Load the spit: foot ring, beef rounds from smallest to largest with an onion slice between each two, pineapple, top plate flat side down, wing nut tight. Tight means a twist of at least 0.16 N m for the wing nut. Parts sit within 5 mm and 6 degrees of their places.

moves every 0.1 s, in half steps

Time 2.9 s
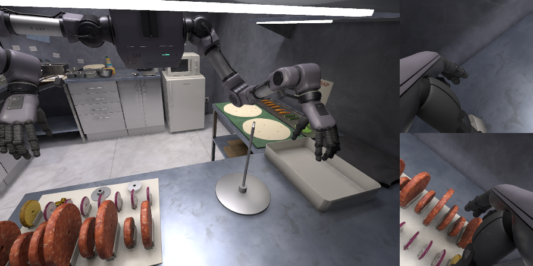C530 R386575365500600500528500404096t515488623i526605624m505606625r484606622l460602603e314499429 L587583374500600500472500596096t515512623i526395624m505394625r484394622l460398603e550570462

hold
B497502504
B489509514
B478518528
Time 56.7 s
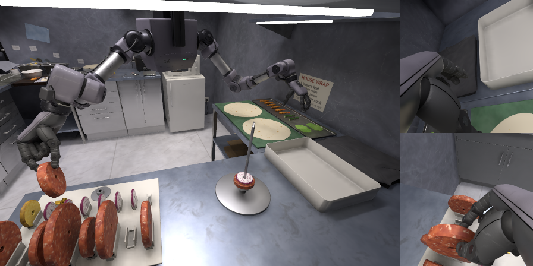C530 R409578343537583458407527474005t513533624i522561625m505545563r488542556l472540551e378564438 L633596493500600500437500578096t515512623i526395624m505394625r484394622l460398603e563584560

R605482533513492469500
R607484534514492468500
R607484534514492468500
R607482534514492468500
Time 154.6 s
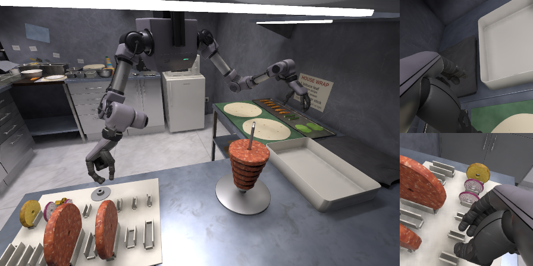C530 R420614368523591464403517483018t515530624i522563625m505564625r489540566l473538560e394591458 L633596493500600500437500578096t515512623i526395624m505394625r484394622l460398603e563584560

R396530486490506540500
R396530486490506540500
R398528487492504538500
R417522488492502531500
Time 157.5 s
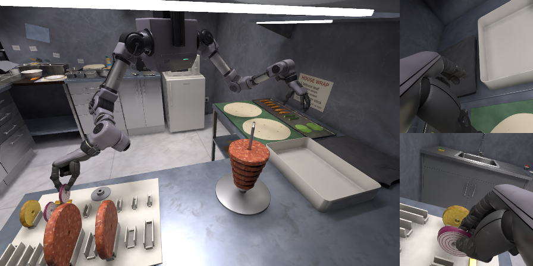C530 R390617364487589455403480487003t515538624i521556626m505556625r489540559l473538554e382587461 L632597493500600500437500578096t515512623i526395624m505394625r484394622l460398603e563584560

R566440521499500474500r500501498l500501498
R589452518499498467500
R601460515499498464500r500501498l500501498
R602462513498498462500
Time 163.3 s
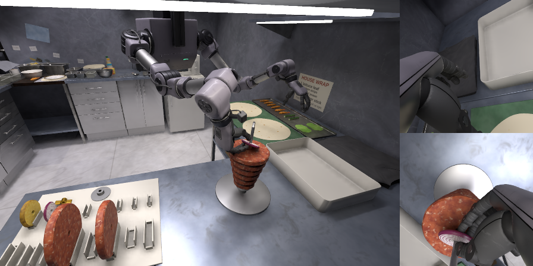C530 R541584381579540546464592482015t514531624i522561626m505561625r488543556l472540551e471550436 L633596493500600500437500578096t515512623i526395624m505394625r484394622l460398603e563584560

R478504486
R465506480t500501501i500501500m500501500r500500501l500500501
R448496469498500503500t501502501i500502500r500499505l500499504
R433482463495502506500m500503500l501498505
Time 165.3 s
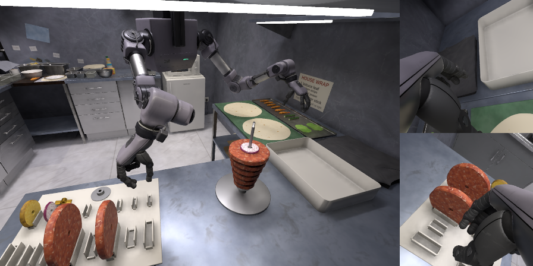C530 R458595346514599494404512473026t515526624i522568625m505568625r489540566l473538559e450564432 L632596493500600500437500578096t515512623i526395624m505394625r484394622l460398603e563584560

R416520466481510536500
R415522467481510536500
R427518471483508530500
R445512477486506522500
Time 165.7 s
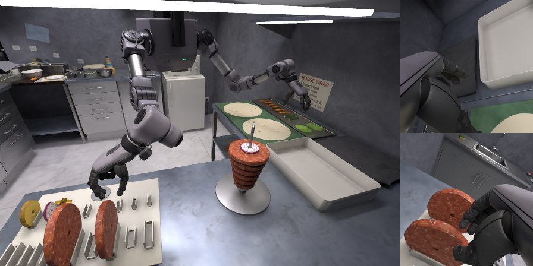C530 R440599339489598482403486480026t515526624i522568625m505568625r489540566l473538559e445566431 L632596493500600500437500578096t515512623i526395624m505394625r484394622l460398603e563584560

R468508486492504514500
hold
hold
R502520497
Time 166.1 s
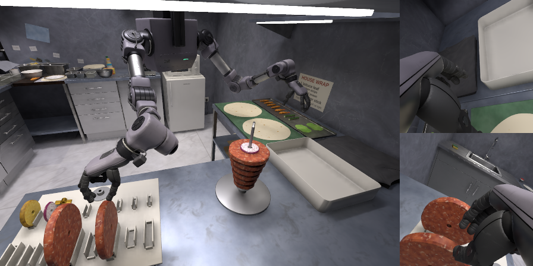C530 R436600337483596479404479482026t515526624i522568625m505568625r489540566l473538559e444566430 L633596493500600500437500578096t515512623i526395624m505394625r484394622l460398603e563584560

R502540494498498499500
R502550491
R502546491t500502500i500499500m500498500
R502532494t500505500i500496500m500495500
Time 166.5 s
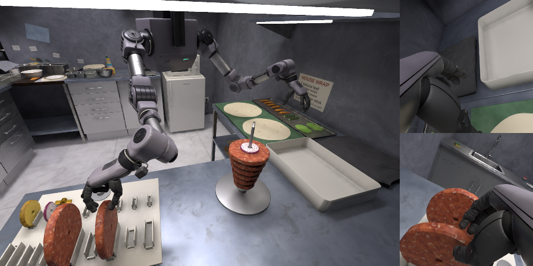C530 R436609336484596478404479481026t515526624i522567625m505567625r489540566l473538559e446564430 L632596493500600500437500578096t515512623i526395624m505394625r484394622l460398603e563584560

R502514497i500496500m500495500
R501504498t500505500i500495500m500495500
Rt500504500i500495500m500499500
Rt501500500i500499500m500499500
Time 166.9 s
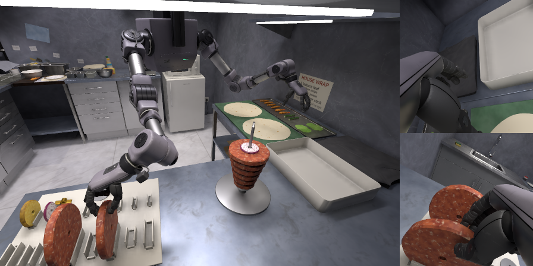C530 R437611335484596478404479481018t514530625i522563626m505563626r489540566l473538559e447563429 L632596493500600500437500578096t515512623i526395624m505394625r484394622l460398603e563584560

Rt502517494i499492497m500491496r500500499l500500499
Rt504533485i499484494m500483492r500500497l500500497
Rt506544476i498478491m500478488
R498494499t506542477i498478490m500478488r500500497
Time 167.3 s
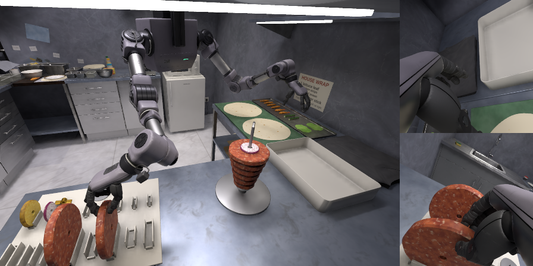C530 R437611335484596478404480481014t514534624i522562625m505562625r489540563l473538557e447563429 L633596493500600500437500578096t515512623i526395624m505394625r484394622l460398603e563584560

R500482500i498477490m500477488r500500497l500500498
R499466502t507541477l500500498
R500438510t507540478r500500497l500500498
R505420516502500494500t507538480i498479491m500479489l500501498
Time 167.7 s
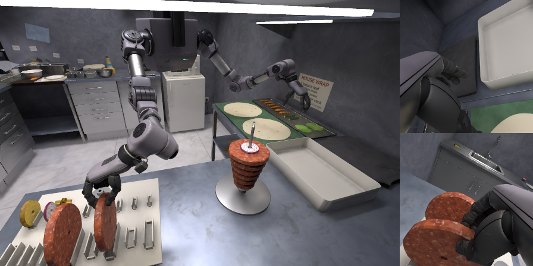C530 R437603337484596478404480481014t514533624i522562625m505562625r489540560l473538554e445565430 L633596493500600500437500578096t515512623i526395624m505394625r484394622l460398603e563584560

R526416512504500481500t506536482i498481492m500480490r500501497l500501498
R548426498507500470500t506534484i499482493m500482491r500501497l500501498
R563432489509500464500t506532485i499483494m500483492l500501498
R567436490508498462500t506531486i499484494r500501498
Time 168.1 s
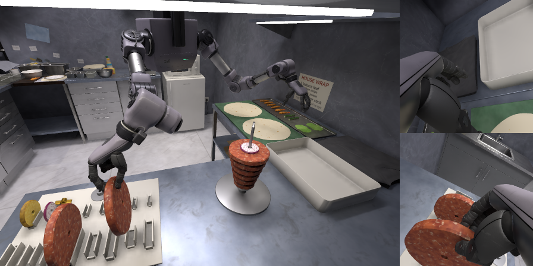C530 R447588337506598483402502481014t514533624i522562625m505562625r488541557l473539552e447560428 L633596493500600500437500578096t515512623i526395624m505394625r484394622l460398603e563584560

R565438493510498460500t505530487m500484493l500501499
R565440496510498460500t504529487i499485494r500501499l500501499
R563444499508498462500m500485493r500501500
R563446502507498460500t504528488i499486495m500486494
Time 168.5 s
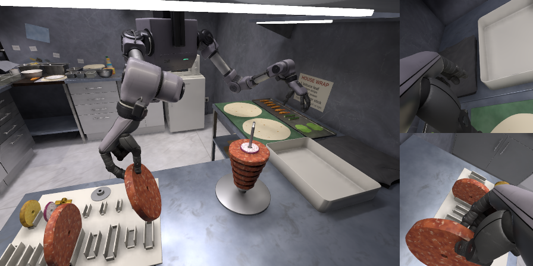C530 R462576337533594489407531480014t515532624i522562625m505561625r488543556l472540551e450549424 L633596493500600500437500578096t515512623i526395624m505394625r484394622l460398603e563584560

R562450506508500462500t504529488
R562452511510500460500t504531486i499485494m500485493
R561456515510498460500
R560460519508498459500
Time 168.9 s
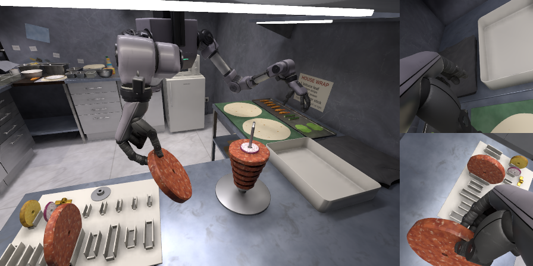C530 R476567340558581495419556482014t515532624i522561625m505561625r488543556l472540551e451543422 L632596493500600500437500578096t515512623i526395624m505394625r484394622l460398603e563584560

R560464527508498459500t504532485
R561468532510498460500t505534484i499484494m500484493
R560472537511498458500
R559474541509498457500t505535484
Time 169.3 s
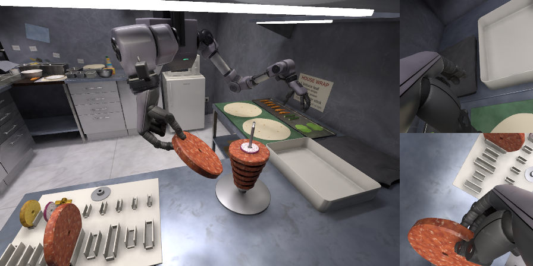C530 R490560347578562500439578486014t515532624i522561625m505561625r488543556l472540551e450546422 L633596493500600500437500578096t515512623i526395624m505394625r484394622l460398603e563584560

R558480545509498457500
R559484551508498459500
R559486555510498460500t505534484
R558488560511498458500
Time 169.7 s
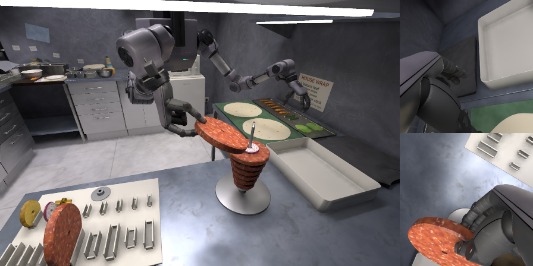C530 R503555358592538503462592491014t515532624i522561625m505561625r488543556l472540551e446556425 L633596493500600500437500578096t515512623i526395624m505394625r484394622l460398603e563584560

R558492563509498457500t504533485i499485494m500485493
R559494568509498457500
R559496571509498457500
R561498572509498457500
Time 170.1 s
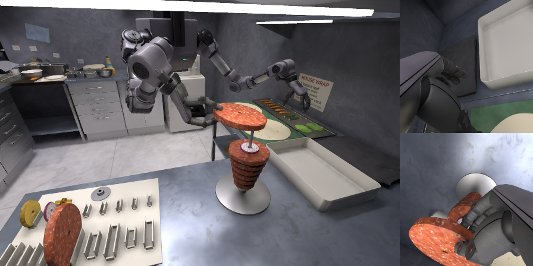C530 R516553373599510506491599496014t515532624i522561624m505560624r488543556l472540551e441569431 L632596493500600500437500578096t515512623i526395624m505394625r484394622l460398603e563584560

R562500568508498462500t505535483
R561502559508498469500
R555508540504498481500t505536482i499484494m500485493
R545510520
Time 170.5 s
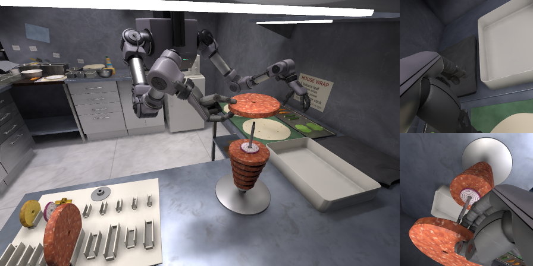C530 R528554383599492507508600500014t515532624i522561624m505560624r488543556l472540551e444578440 L632596493500600500437500578096t515512623i526395624m505394625r484394622l460398603e563584560

R525506506501500496500m500484493
hold
R500500500
hold
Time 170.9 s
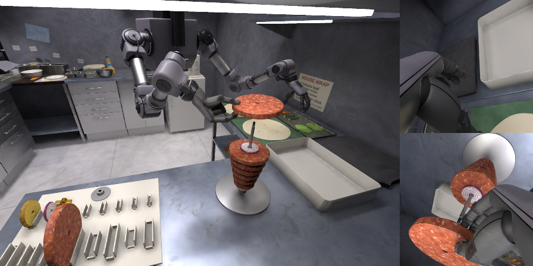C530 R530554384599491507509600501014t515532624i522561624m505560624r488543556l472540551e446578442 L632597493500600500437500578096t515512623i526395624m505394625r484394622l460398603e563584560

R501500498
R501508498498500499500
R500516500499500502500
R500530500498500506500t505536483m500485494
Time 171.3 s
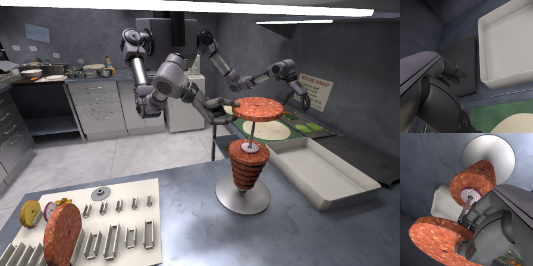C530 R530557384600493507507600500014t515532624i522561624m505560624r488543556l472540551e446579442 L632597493500600500437500578096t515512623i526395624m505394625r484394622l460398603e563584560

R501538498497500508500
R501544498498500506500
R500544500499500504500t504535483i499485495m500486494
R500542500t504534484
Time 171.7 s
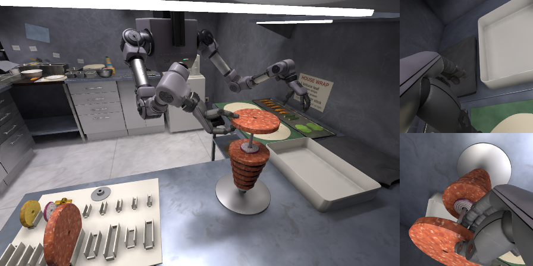C530 R530566384600498507502600498014t514532624i522561624m505561625r488543556l472540551e447581445 L632597493500600500437500578096t515512623i526395624m505394625r484394622l460398603e563584560

R501542498499500502500
R501546498499500504500t505533485i499486495
R500548500500500507500t505532485m500487494
R502548501499500512500t504531486m500487495
